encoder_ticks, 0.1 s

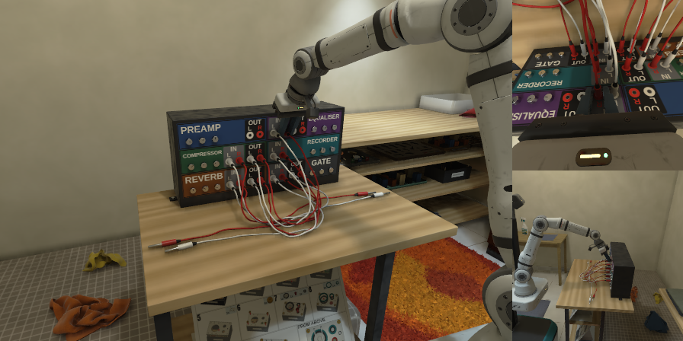R joints -15 15 91 -9 41 15, 697 143 200, 53 4 -85, -8 100 0, 19. Torso joints 300. Base. Camera -156 487 422, 90 -27 -35, -29 -96 -1
1875,2222,3081,1947,2515,2222,19,300,0,0,2048

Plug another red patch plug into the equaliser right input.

1875,2219,3087,1943,2507,2225,26,300,0,0,2048
